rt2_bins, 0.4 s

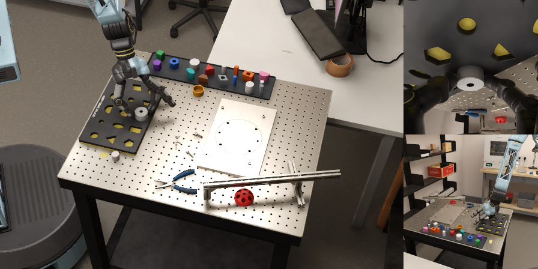R 513 -261 921, 7 -49 -87, 99 11 2, 37, tips 0 -31 175, 30 99 175, 0 29 178, -30 99 175. Base. Camera 283 -1594 2383, 20 61 -76, 95 -30 1

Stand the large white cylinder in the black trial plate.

0 128 128 128 128 127 128 190 128 121 129 128 128 128 128 138 131 128 128 128 128 128 128
